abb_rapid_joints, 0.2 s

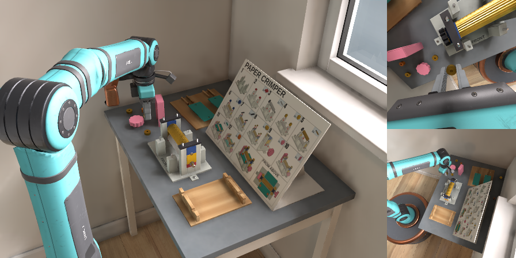R joints -34 -4 113 1 71 -116, 508 305 138, 0 1 -100, -50 -87 -1, 23. Camera -136 -617 903, 54 59 -60, 73 -68 0
MoveAbsJ [-34.1,-3.9,112.6,0.6,71.0,-116.2], vmax, fine, tool0;
g_MoveTo 22.8;

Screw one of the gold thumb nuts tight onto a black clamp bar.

MoveAbsJ [-29.3,-2.9,107.7,0.0,75.2,-148.0], vmax, fine, tool0;
g_MoveTo 0.0;
